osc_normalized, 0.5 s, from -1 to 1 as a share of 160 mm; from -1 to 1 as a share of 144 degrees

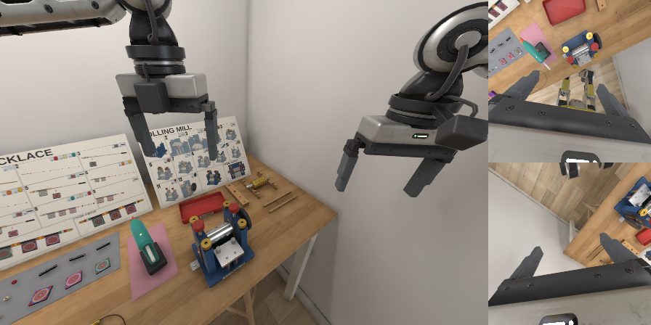R 384 -199 295, 0 0 -100, 0 100 0, 110. L 373 155 351, 0 0 -100, 0 -100 0, 110. Base. Head 7 32. Camera 129 10 486, 84 10 -53, 12 -99 0

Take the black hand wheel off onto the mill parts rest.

[0.006, 0.005, 0.000, 0.000, 0.000, 0.000, -1.00, -0.001, 0.005, -0.001, 0.000, 0.000, 0.000, -1.00, -0.002, 0.000, 0.103, 0.000, 0.000]
